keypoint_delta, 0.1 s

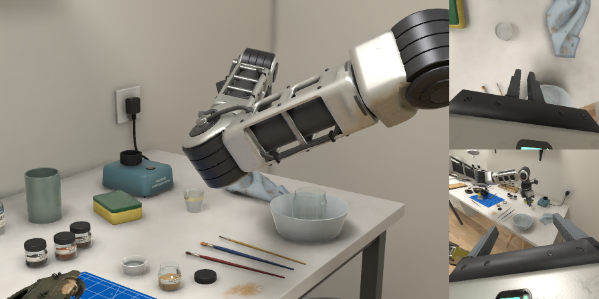R 474 204 1142, -97 23 7, -1 -32 95, 110. L 34 390 1221, -11 95 28, 93 -1 37, 15. Camera 496, 0 28 96, 100 0 0

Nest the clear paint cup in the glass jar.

R500500500 L458507523477499494505499502
